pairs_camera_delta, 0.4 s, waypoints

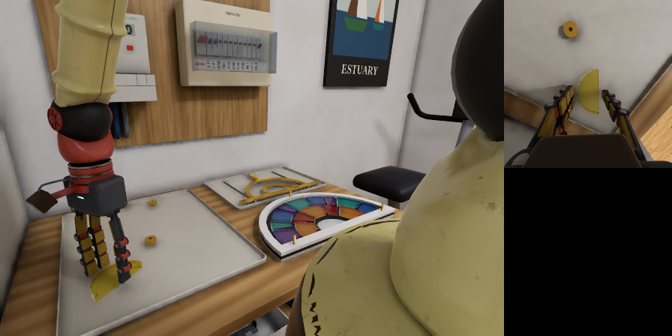R -268 184 497, 0 96 29, 91 12 -40, 60. Base. Camera 361, 0 -96 -30

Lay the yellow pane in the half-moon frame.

position x=+0 y=+1 z=+1 rotation rx=+0.0 ry=-0.1 rz=+0.1 grip=-18 | base forward=+0 left=+0 turn_left=+0.0
